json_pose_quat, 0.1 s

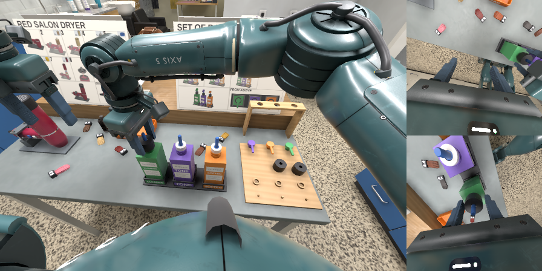R 362 180 163, 1 -1 -100, -98 18 -1, 47. L 331 351 257, 1 0 -100, 6 -100 0, 76. Base. Head 5 46. Camera 109 7 465, 69 6 -72, 9 -100 0
{"right": {"position": [0.362, 0.180, 0.163], "rotation": [0.001, 0.640, -0.769, 0.008], "gripper": 0.047}, "left": {"position": [0.331, 0.351, 0.257], "rotation": [0.001, 1.000, 0.030, 0.003], "gripper": 0.076}, "base": [0.000, 0.000, 0.000], "head": [0.089, 0.803]}

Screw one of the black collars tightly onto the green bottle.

{"right": {"rotation": [0.002, 0.816, -0.578, 0.006]}}
